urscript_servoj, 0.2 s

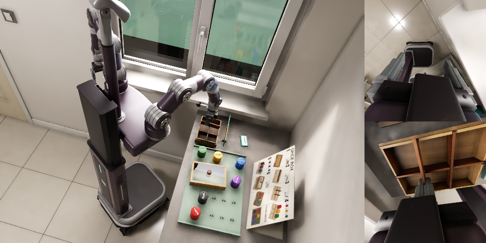R joints 0 54 31 71 8 27 48, 482 -171 56, -4 6 -100, -82 -58 0, 4. L joints 80 10 36 124 1 10 -2, 103 433 196, 0 -1 -100, 98 -20 0, 94. Torso joints 817. Base. Camera -528 -895 1544, 46 43 -77, 76 -65 9
servoj([-0.0066, 0.9441, 0.5348, 1.2464, 0.1435, 0.4631, 0.8320]) # right
rq_move(244) # right
servoj([1.3992, 0.1812, 0.6276, 2.1606, 0.0117, 0.1766, -0.0378]) # left
rq_move(0) # left
set_torso([0.817])
set_base([0.000, 0.000, 0.0000])

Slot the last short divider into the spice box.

servoj([-0.0212, 0.9443, 0.5416, 1.2540, 0.0966, 0.4313, 0.8882]) # right
rq_move(255) # right
set_base([0.000, 0.000, -0.0003])
